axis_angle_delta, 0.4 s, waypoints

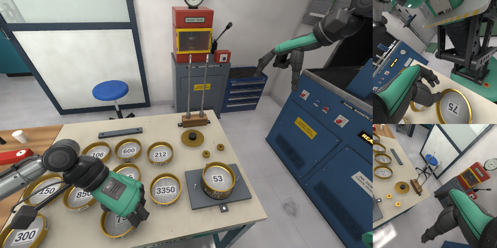R 514 -367 1108, -1 0 -100, 87 48 -1, 96, tips 15 -12 123, 24 105 124, 6 106 125, -10 40 66, -21 39 60. L 286 93 880, 0 -1 -100, 50 87 -1, 20, tips 15 -30 125, 24 -64 125, 6 -64 125, -10 -40 66, -22 -39 59. Base. Camera 132 -16 1321, 72 -15 -67, -18 -98 2

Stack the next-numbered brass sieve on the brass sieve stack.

right position: 0.0 0.0 0.0; thumb: 0.0 0.0 0.0; index: 0.0 0.0 0.0; middle: -0.1 0.0 0.0; ring: 0.0 0.0 0.0; little: 0.0 -0.1 0.1
left position: 0.1 -0.2 -4.1; rotation: 0.86 0.14 0.49 0.2; gripper: 2.0; thumb: 0.0 -0.2 0.0; index: -0.1 0.1 0.0; middle: 0.0 0.1 0.0; ring: 0.0 0.0 0.0; little: 0.1 0.0 0.0
base: 0.0 0.0 0.0
